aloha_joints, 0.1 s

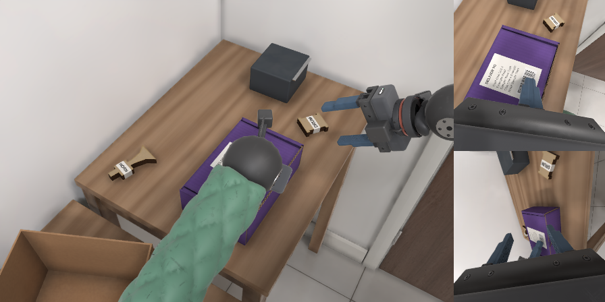R joints -24 25 3 133 26 -51 89, 549 -314 175, 79 23 -57, -55 -16 -82, 70. L joints 34 21 -71 107 27 -63 8, 605 -176 93, 33 -49 -81, -90 -41 -12, 0. Torso joints 900. Base. Camera 264 224 764, 48 -44 -76, -66 -75 1
[0.588, 0.360, -1.241, 1.868, 0.471, -1.100, 0.137, 0.00, -0.415, 0.436, 0.053, 2.320, 0.457, -0.897, 1.547, 0.63, 0.900, 0.000, 0.000, 0.000]

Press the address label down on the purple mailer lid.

[0.583, 0.357, -1.244, 1.857, 0.467, -1.088, 0.134, 0.00, -0.416, 0.435, 0.053, 2.318, 0.455, -0.896, 1.547, 0.63, 0.900, 0.000, 0.000, 0.000]
